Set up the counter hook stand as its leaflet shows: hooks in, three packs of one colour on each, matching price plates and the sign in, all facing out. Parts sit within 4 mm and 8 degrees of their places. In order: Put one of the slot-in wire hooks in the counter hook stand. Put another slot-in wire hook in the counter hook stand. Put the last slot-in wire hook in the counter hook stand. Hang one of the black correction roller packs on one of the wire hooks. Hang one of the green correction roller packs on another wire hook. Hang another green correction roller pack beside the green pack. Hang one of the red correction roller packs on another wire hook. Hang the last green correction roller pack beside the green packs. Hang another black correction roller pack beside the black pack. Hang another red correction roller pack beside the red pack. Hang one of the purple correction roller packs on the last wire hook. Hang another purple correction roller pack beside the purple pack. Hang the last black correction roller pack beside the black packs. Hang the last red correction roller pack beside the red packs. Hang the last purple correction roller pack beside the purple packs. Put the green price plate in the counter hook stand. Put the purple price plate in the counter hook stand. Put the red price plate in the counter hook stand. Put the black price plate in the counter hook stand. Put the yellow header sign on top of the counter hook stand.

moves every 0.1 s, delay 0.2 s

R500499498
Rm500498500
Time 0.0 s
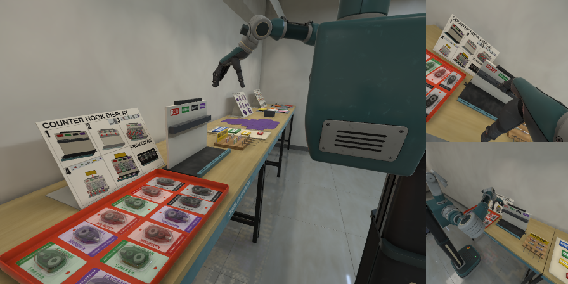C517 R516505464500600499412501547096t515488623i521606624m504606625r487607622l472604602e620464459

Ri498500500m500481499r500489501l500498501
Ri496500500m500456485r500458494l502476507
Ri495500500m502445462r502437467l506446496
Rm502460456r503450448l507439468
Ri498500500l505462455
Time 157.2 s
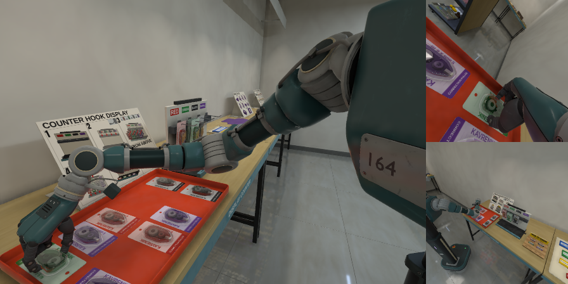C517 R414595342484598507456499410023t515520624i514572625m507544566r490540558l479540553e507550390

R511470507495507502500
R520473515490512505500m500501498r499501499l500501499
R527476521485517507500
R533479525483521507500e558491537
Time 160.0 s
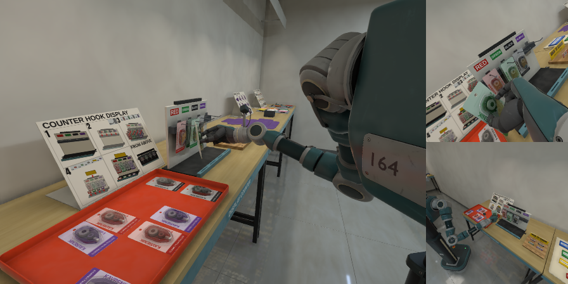C517 R493556456404528492489492599024t515520624i515572625m507545563r490542556l478542551e596562375

R520506547498528511500
R516506543498526510500
R509505536499521508500
R502504528499515506500
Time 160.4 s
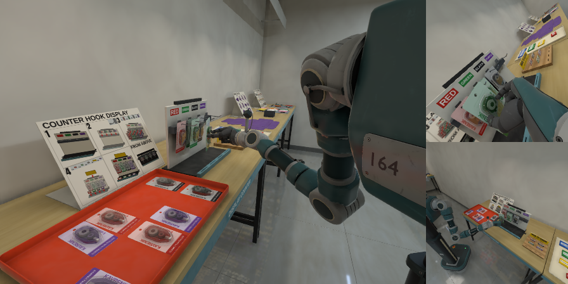C517 R501558478405512527527498596024t515520624i515572625m507545563r490542556l478542551e575575368

R494501519500509503500
R489499512500505501500
R491499505
hold
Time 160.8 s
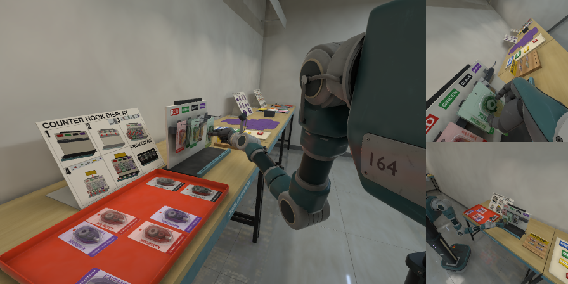C517 R500558487409507541541501591024t515520624i515572625m507545563r490542556l478542551e558578369

hold
hold
hold
hold
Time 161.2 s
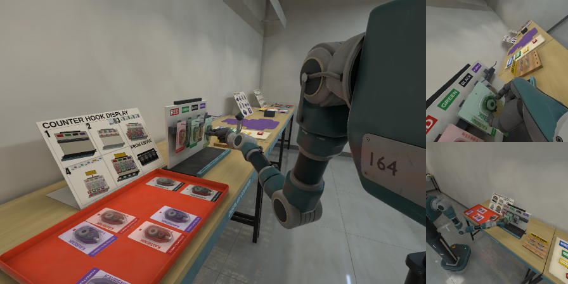C517 R499559488409507542542501591024t515520624i515572625m507545563r490542556l478542551e556578369

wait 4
R499498499
hold
hold
hold
R497501500500500501500
R493503502
R491504503
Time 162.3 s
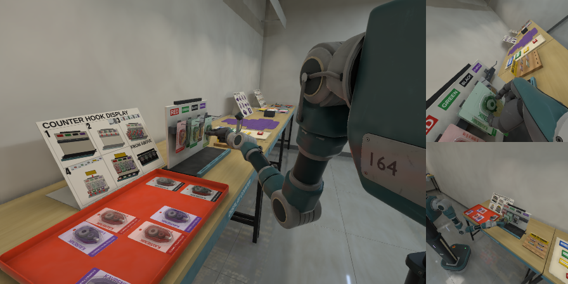C517 R498558488409507542542501591024t515520624i515572625m507545563r490542556l478542551e555578369

R493503503
R496502501
hold
hold
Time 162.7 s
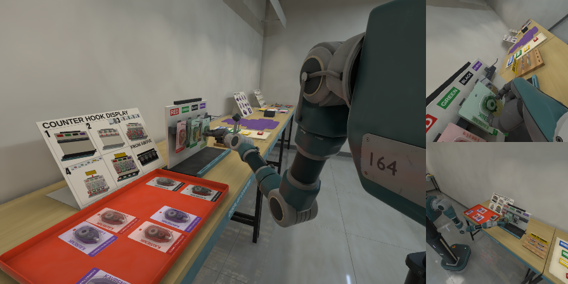C517 R495560489409507542542501591024t515520624i515572625m507545563r490542556l478542551e554577370

hold
R497502500
R493504502
R490503504
R489501505
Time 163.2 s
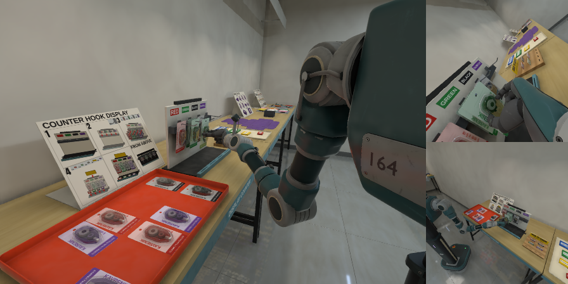C517 R494561490409507542542501591024t515520624i515572625m507545563r490542556l478542551e552577371

R487499506
R485499506
R488500504
R493502502
